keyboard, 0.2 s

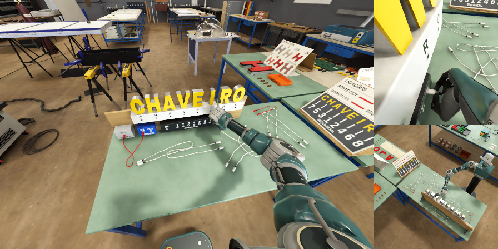R 200 620 605, -31 82 48, 95 30 10, 0, tips 15 36 106, 19 56 110, 7 45 63, -10 43 56, -22 42 51. Base. Head -11 46. Camera 668, 0 72 70, 100 0 0

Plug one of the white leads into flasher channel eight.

> f1 s4 thumb -2 -5 5 index -1 4 6 B 0 0 0.1
